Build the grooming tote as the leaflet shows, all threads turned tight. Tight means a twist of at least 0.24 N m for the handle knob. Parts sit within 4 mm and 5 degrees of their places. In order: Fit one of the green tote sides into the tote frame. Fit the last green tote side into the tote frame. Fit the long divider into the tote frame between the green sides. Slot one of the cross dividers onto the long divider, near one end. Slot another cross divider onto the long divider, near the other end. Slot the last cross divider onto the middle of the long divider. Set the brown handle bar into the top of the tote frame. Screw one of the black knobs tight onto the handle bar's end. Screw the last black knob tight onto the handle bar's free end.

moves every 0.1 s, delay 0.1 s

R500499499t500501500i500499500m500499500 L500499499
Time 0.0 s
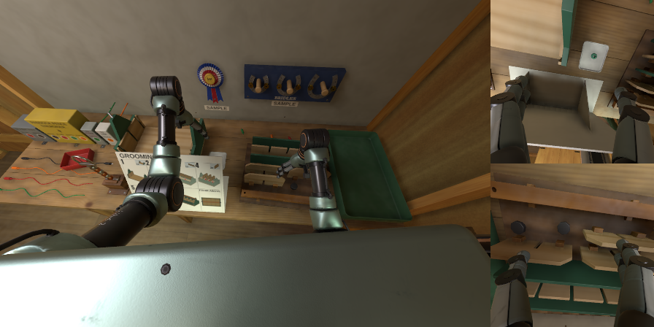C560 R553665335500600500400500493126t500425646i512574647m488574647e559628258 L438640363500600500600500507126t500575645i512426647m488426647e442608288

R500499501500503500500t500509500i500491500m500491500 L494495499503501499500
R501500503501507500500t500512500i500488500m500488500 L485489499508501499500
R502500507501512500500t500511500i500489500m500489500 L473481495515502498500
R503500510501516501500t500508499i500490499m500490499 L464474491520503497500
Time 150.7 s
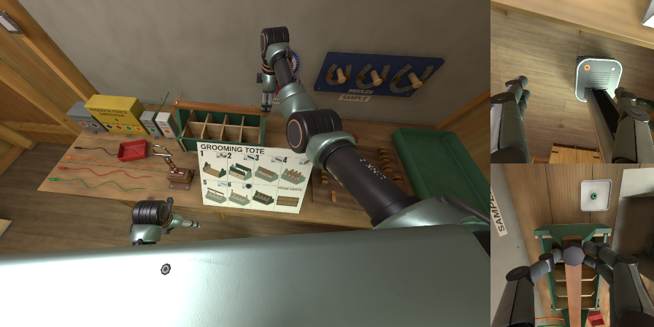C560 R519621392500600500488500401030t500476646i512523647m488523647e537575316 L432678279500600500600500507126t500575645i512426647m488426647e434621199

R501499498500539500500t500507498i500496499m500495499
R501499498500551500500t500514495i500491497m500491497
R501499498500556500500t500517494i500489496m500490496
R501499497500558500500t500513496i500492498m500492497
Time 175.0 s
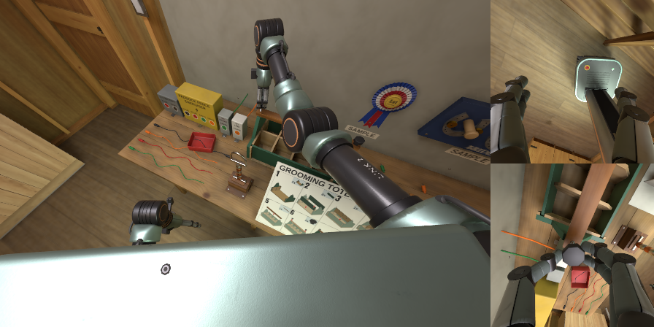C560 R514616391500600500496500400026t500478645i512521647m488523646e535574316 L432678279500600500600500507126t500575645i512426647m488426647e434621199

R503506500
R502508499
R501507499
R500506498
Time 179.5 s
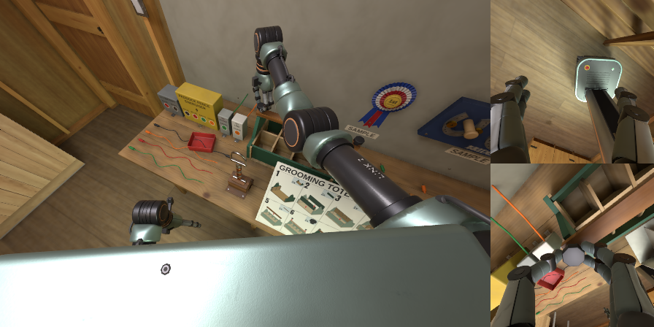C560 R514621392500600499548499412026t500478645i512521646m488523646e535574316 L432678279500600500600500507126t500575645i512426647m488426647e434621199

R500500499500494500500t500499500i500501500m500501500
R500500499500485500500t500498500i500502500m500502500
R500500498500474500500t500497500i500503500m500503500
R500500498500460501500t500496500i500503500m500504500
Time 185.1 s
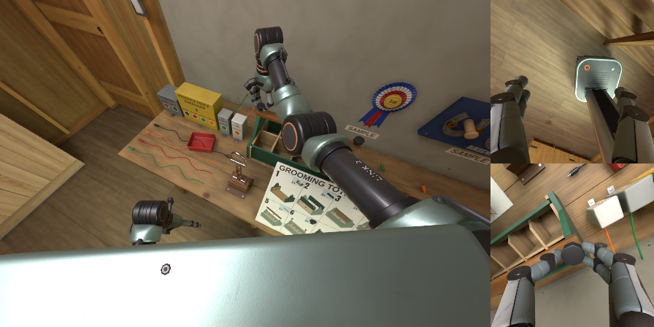C560 R514621390500600500467500594026t500477645i512521647m488521646e534576314 L432678279500600500600500507126t500575645i512426647m488426647e434621199

R498499498500557500500
R498499498500558500500
R498499499500557500500
R498499499500556500500
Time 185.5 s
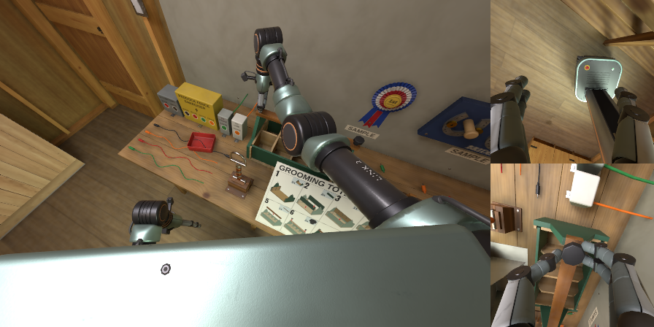C560 R514621390500600500537500593026t500478645i512522647m488521646e534576315 L432678279500600500600500507126t500575645i512426647m488426647e433621199

R498499499500556500500
R498500500500557500500
R499499500500557500500
R499499500500557500500
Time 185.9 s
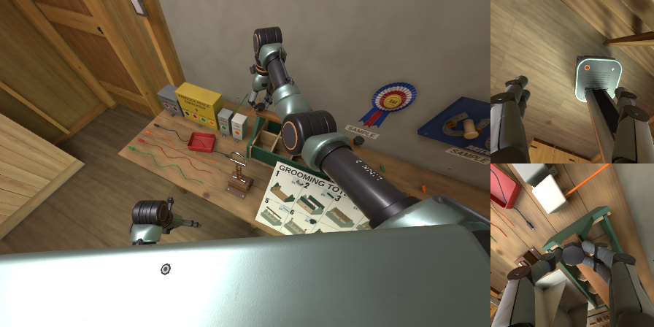C560 R513621391500600499596500529026t500478645i512522647m488521646e534575315 L432678279500600500600500507126t500575645i512426647m488426647e433621199

R499500500500557500500
R500500500500557500500
R500499500501557500500
R500499500500556500500
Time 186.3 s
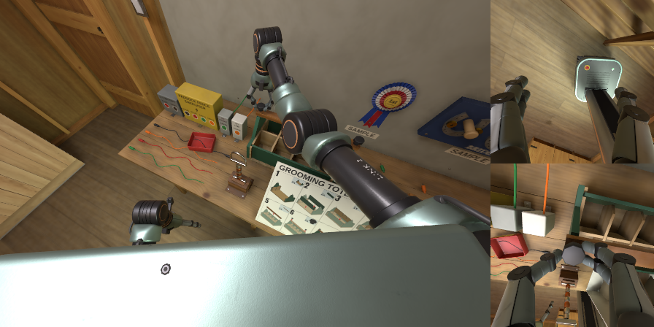C560 R513621391500600499592500460026t500478645i512522647m488521646e534575315 L432678279500600500600500507126t500575645i512426647m488426647e434621199

R501500500500549500500
R501500500500537500500
R501499499500523500500
hold
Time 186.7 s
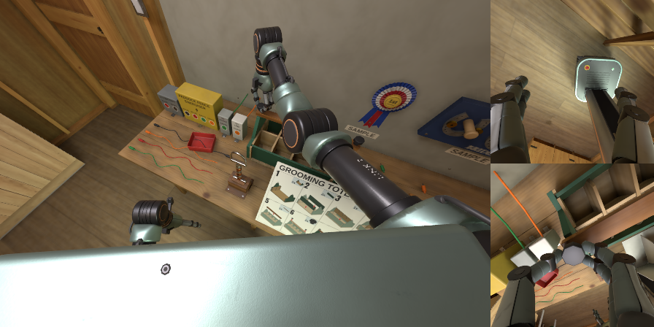C560 R514621391500600499549499413026t500478645i512522647m488521646e535574316 L432678279500600500600500507126t500575645i512426647m488426647e434621199

hold
hold
R500499499501497500500t500508497i500492497m500494498
R500499499501494500500t500501500i500499500m500499500
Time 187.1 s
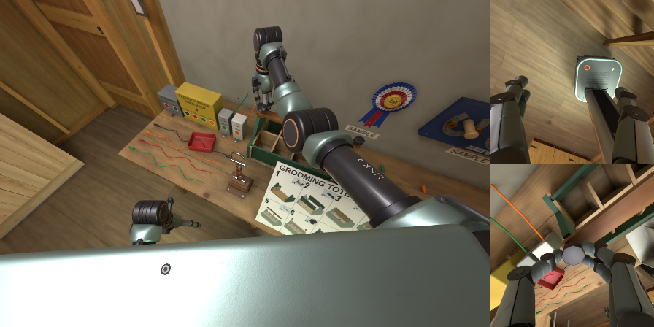C560 R514621391500600499548499412026t500478645i512522647m488521646e535574315 L432678279500600500600500507126t500575645i512426647m488426647e434621199

R500499499500485500500t500498500i500501500m500501500
R500500499500474500500t500497500i500502500m500503500
R500500499500460500500t500496500i500503500m500504500
R500499498500449500500t500495500i500505500m500506500
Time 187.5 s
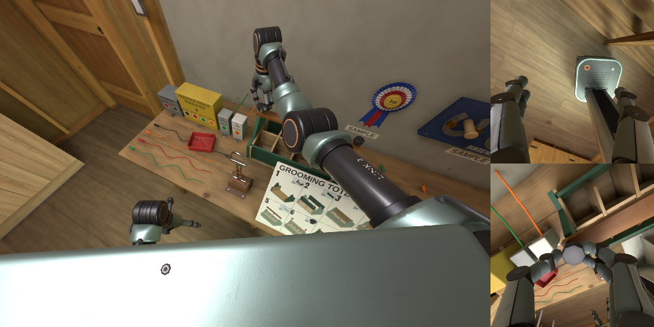C560 R513621391500600500570499429032t500475645i512525647m488524646e534574315 L432678279500600500600500507126t500575645i512426647m488426647e434621199

R501499498500445500500i500504499m500505500
R501499497500443501500i500502499m500502500
R501499497500442501500
R501499497500443500500
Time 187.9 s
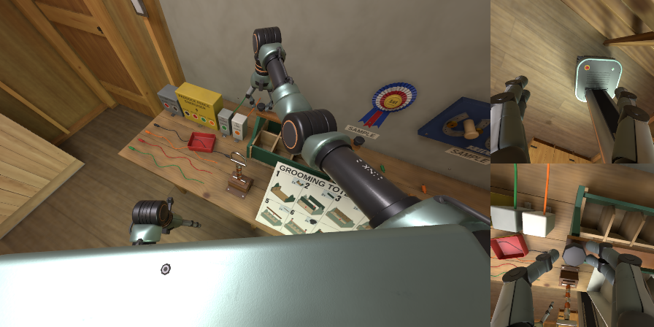C560 R513621391500600500600500498040t500471645i512529647m488529646e534575315 L432678279500600500600500507126t500575645i512426647m488426647e434621199

R501499498500441500500
R501499498500443500500
R501499498500443500500
R501499498500443500500
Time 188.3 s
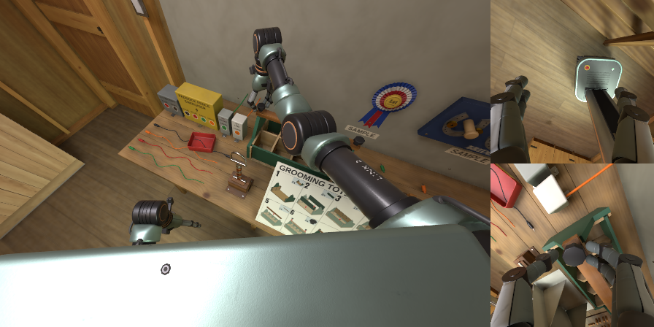C560 R514621391500600500569500573040t500471645i512528646m488528646e534576315 L432678279500600500600500507126t500575645i512426647m488426647e434621199

R501498498500443500500
R502499498500443501500
R502499498500442501500
R502499499500442500500
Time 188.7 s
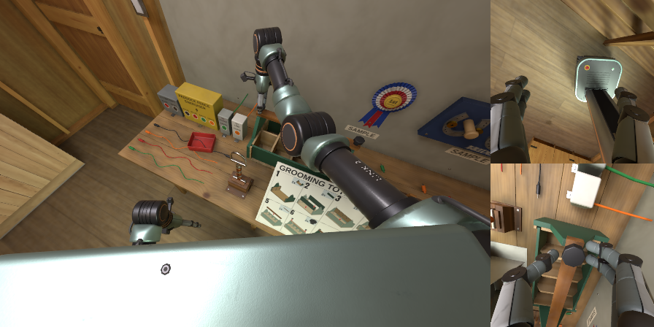C560 R514621390500600500495500600040t500471645i512528646m488528646e535577315 L432678279500600500600500507126t500575645i512426647m488426647e434621199

R501499499500442500500
R501499499500443500500
R502499499500442500500
R502499499500443500500
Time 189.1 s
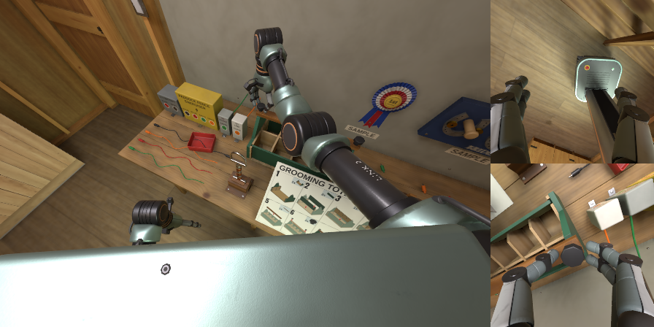C560 R514621391500600500424500565040t500471645i512528646m488528646e535576315 L432678279500600500600500507126t500575645i512426647m488426647e434621199

R501499499500442500500
R501499499500443500500
R501498499500443501500
R500498499500443501500
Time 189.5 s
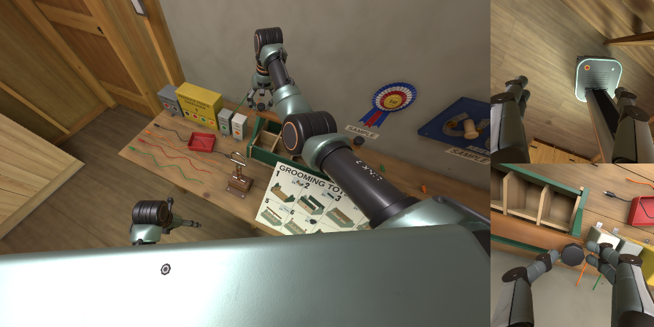C560 R514621391500600500401500488040t500471645i512528646m488528646e535576315 L432678279500600500600500507126t500575645i512426647m488426647e434621199

R500499499500443500500
R500499499500442500500
R500499499500442500500
R500499499500444500500
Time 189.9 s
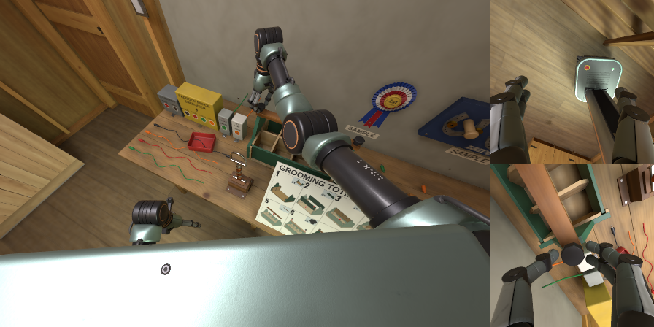C560 R514621391500600499449499414040t500471645i512528646m488528646e535575315 L432678279500600500600500507126t500575645i512426647m488426647e434621199

R500500499500452500500
R500499499500461501500
R500499499501479501500
R501498499501492500500
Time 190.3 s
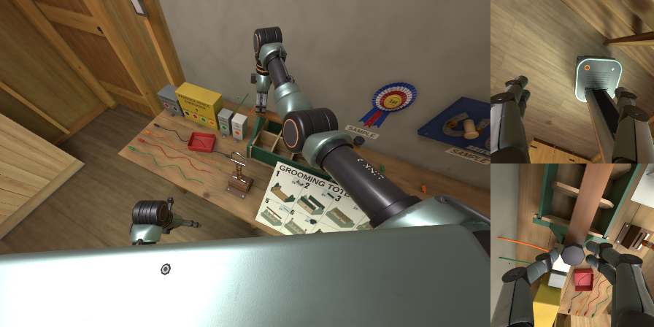C560 R514621391500600499501499400040t500471645i512528646m488528646e535575315 L432678279500600500600500507126t500575645i512426647m488426647e434621199

R501499498
hold
R501500498500501500500t500504500i500496500m500496500
R501499498500503500500t500505500m500495500
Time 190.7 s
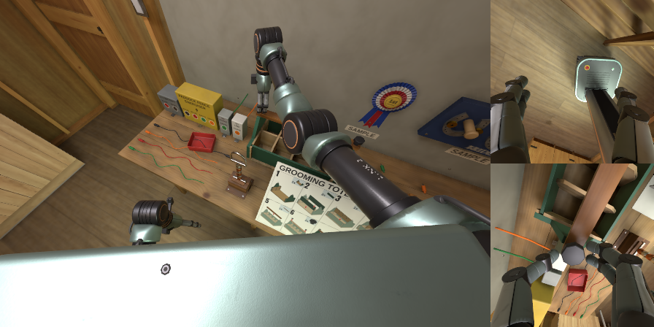C560 R514621391500600500502500400037t500473645i512527646m488527646e535575315 L432678279500600500600500507126t500575645i512426647m488426647e434621199

R501499499500505500500t500505500i500495500
R501499499500506500500t500505500i500496500m500495500
R501499498500508500500t500505500i500496500m500495500
R501499498500515500500t500499500i500501500
